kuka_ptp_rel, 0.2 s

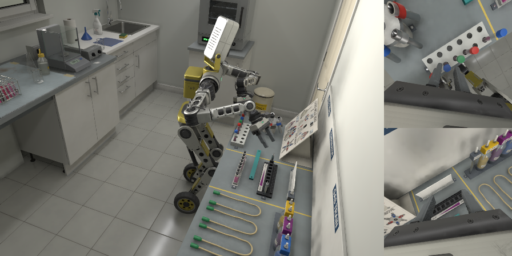R joints 102 100 -86 113 -116 73 44, 419 -546 1050, 61 -35 -71, -50 -87 0, 64. L joints 74 12 -80 127 -115 94 56, 286 -55 916, 19 -26 -95, -81 -58 0, 28. Torso joints 369. Base. Camera 210 -1793 1886, -12 83 -55, 98 19 6

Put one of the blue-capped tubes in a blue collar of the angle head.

L: PTP_REL {A1 -1.31, A2 0.47, A3 -1.78, A4 -0.26, A5 -2.21, A6 -1.25, A7 -0.42}
